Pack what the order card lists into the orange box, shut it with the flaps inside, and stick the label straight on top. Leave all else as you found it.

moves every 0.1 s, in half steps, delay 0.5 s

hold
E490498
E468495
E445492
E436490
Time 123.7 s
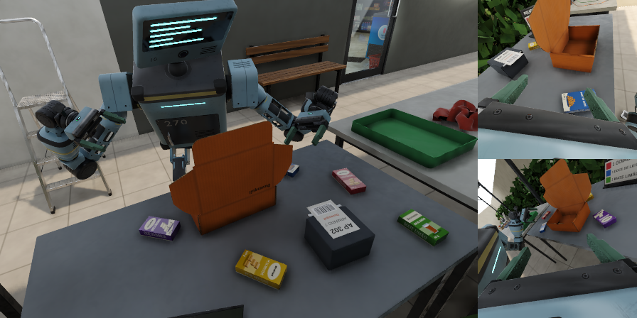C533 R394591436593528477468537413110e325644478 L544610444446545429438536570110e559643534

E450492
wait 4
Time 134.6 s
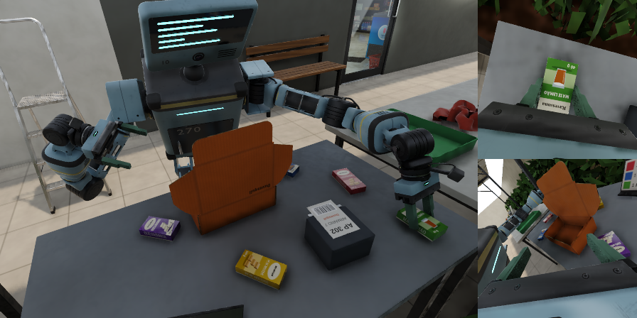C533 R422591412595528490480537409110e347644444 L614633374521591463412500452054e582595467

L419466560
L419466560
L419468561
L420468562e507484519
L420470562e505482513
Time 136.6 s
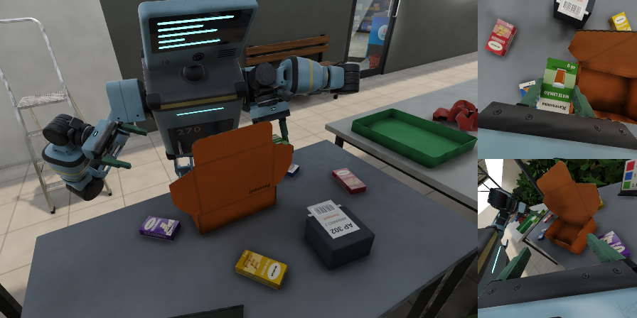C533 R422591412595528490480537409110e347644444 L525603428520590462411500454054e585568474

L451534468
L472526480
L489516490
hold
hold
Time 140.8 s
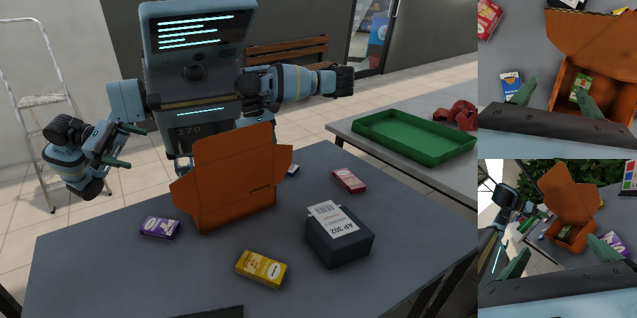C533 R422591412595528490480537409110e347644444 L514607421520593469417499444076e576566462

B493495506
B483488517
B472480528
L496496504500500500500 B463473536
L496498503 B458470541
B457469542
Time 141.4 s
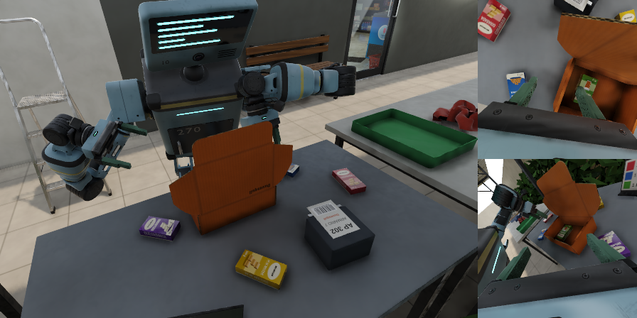C533 R422591412595528491480537409110e347644444 L517607424521593470418500442076e578566464

B461472539
B469477531
B479485521
B490493510
hold
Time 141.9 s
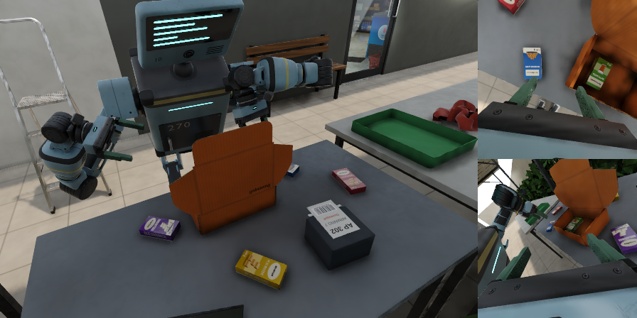C533 R417591423596528503492537408110e340644445 L510607447525593473426500433076e567566491

hold
hold
hold
hold
hold
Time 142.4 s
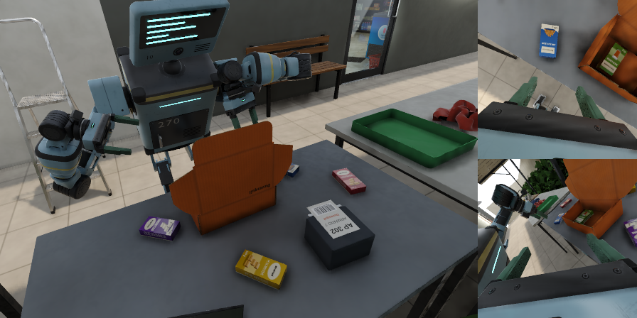C533 R413591431595528511500537407110e334644446 L504607463527593475432500427076e555566515

hold
L511506496500498500500e506494512
L527512490e508488523
L545520484502496501500e514504528
L557530478503494502500e518520529
L565538474502492504500
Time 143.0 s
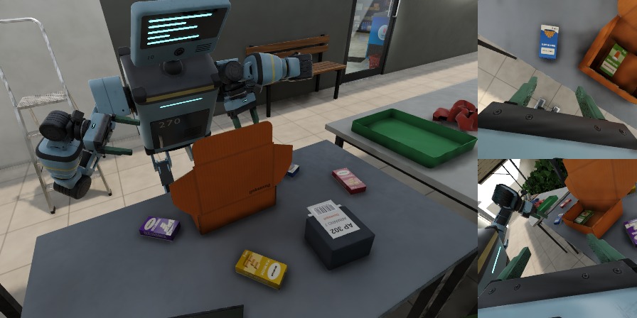C533 R414591430595528511499537407110e334644446 L504607462527593475432500427076e555566514

L569542472500492503500
L561548476502492501500
L547548481502492501500
L531540486
L514530491
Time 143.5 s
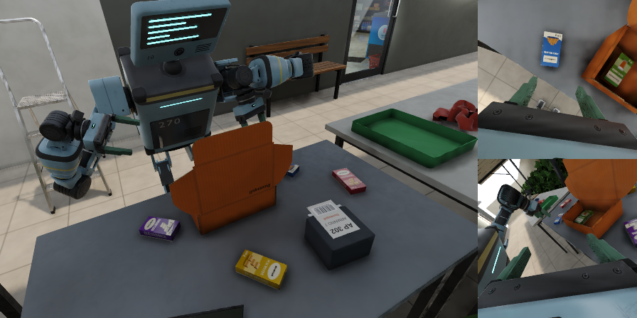C533 R414591430595528511499537407110e334644446 L514612459527594477434500425076e558567520

L505514496
hold
hold
L512514497500498500497
L522530494
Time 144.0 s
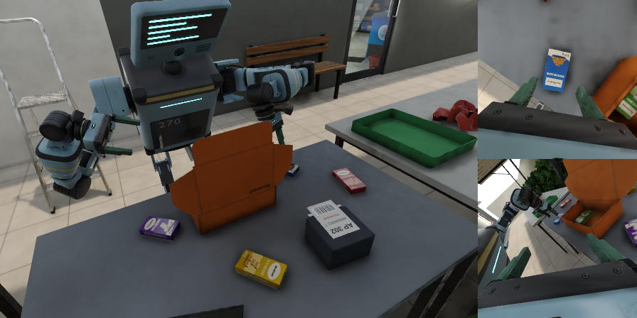C533 R414591430595528511499537407110e334644446 L528624453526595481440500420076e561575524

L523544492500498500497
L520550490
L514546491500500500497e502512501
L510536493
L505518496500500500497
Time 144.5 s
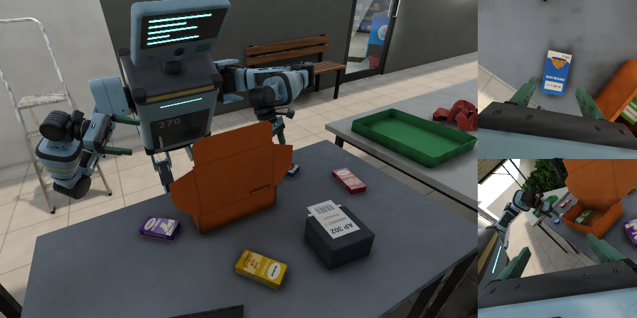C533 R414591430595528511499537407110e334644446 L530627452526594480440500420073e561577524

L500508500
L500500500500500500497
hold
L500500500500500500497
hold
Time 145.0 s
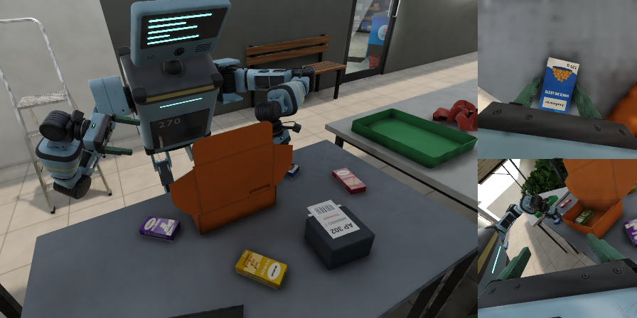C533 R414591430595528511499537407110e334644446 L535638449527594481441500419067e561581525

L500500500500500500497
hold
L500500500500500500497
hold
L500500500500500500497
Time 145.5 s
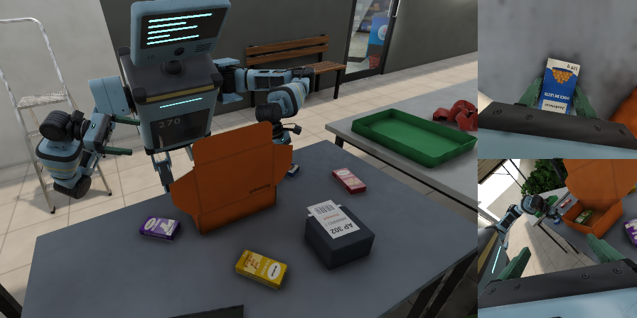C533 R414591430595528511499537407110e334644446 L536639449526595481441500419058e561582525

L500496500500500500497
L497484498500500500497
L494466495
L482446484500504500497
L469432471500510500500
L456430462500514500500
L448434453500518500500
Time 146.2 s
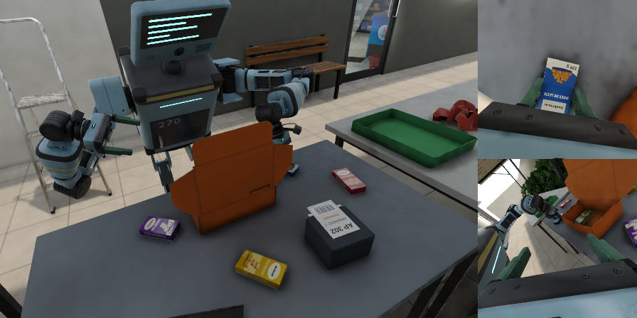C533 R414591430595528511499537407110e334644446 L536639449526595481441500419054e561582525

L440442447500520500500e468468443
L435450443500520500500e461470438
L432458441499520502500e457476437
L429470439499522502500e453482437
L428482436500524500500e450486440
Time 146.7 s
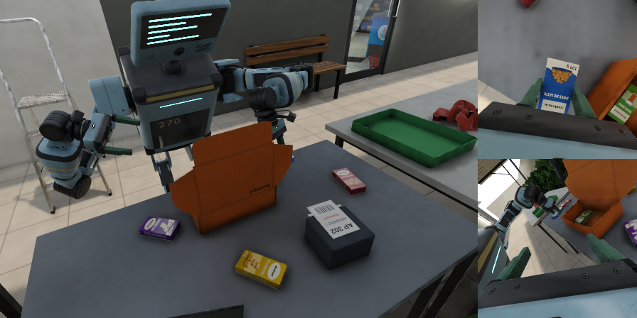C533 R414591430595528511499537407110e334644446 L527623442525595479434500425054e559576518

L428494436500524500500
L435514441500522500500
L445528446497520500500
L467534465497514500500
L483528482
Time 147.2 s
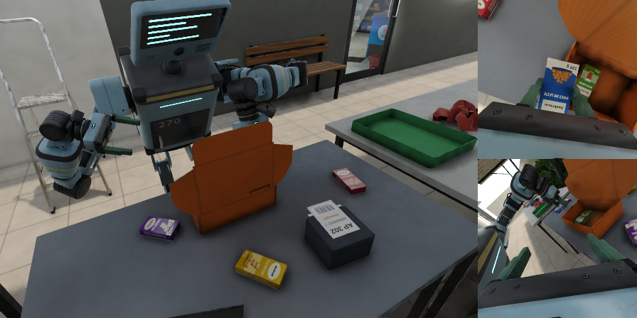C533 R414591430595528511499537407110e334644446 L509611426519595474420500440054e547569501

L494516495500502500500
L498506499
hold
hold
hold
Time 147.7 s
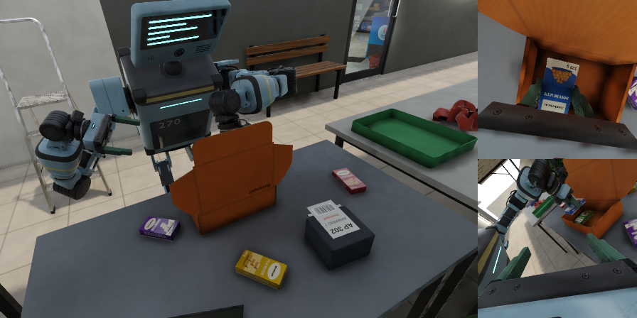C533 R414591430595528511499537407110e334644445 L495617412515595471411500454054e535571487

hold
L502514497
L503532492
L502550491
L502558494
L501550498
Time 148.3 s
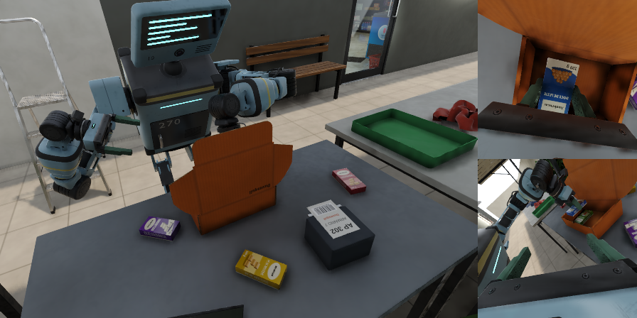C533 R414591430595528511499537407110e334644445 L494618412515595471411500455054e535572487

L501532498
L500514500
L500504500
hold
hold
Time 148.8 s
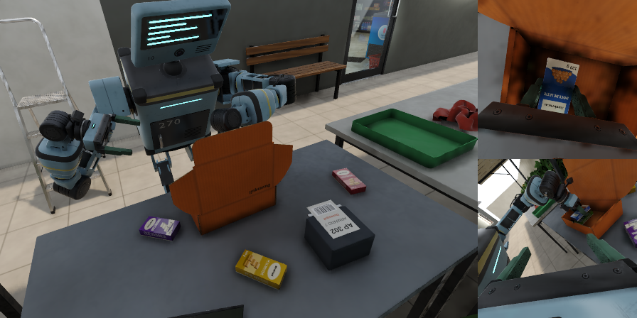C533 R414591430595528511499537407110e334644446 L495628410515595471411500455054e535577486

L500502500500500500522
hold
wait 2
L500492500
L500476500
L500452507
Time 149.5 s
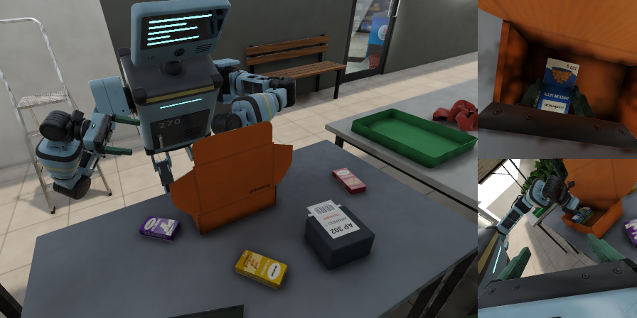C533 R414591430595528511499537407110e334644446 L495632410515595471411500455058e535580486

L498430519e508456513
L495424536500502500500
L491430558
L501450576500504500500
L519466582498504499500
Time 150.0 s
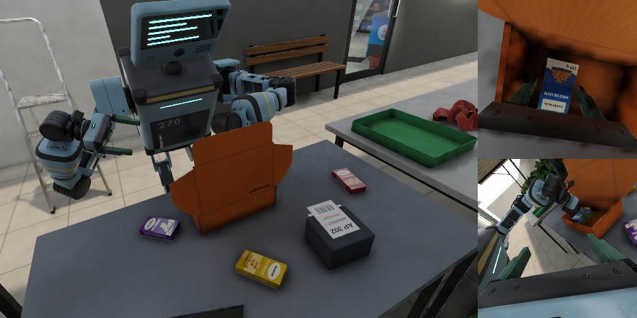C533 R414591430595528511499537407110e334644446 L495630410515595471411500455076e535579486

L545482574498504499500
L572492554498506499500
L590498533500506500500
L597502518500504500500e546512572
L599504512498504499500e538510569
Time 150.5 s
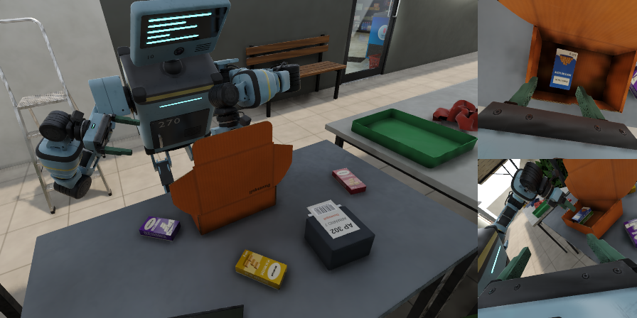C533 R414591430595528511500537407110e334644446 L494614420515594470410500456076e540568493

L598504506498504499500
L599506502500504500500
L600510500498506499500
L598510499498506499500
L598512496498504499500
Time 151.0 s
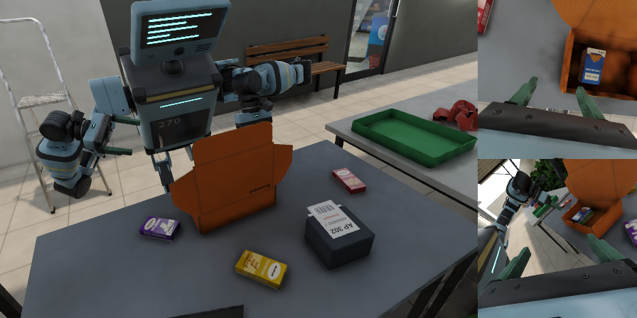C533 R414591430595528511499537407110e334644446 L514610436513594468408500461076e555570512

L598516494498504499500
L599518492498506499500e508506523
L596520490498506499500
L594524486497504500500
L589530482497504500500
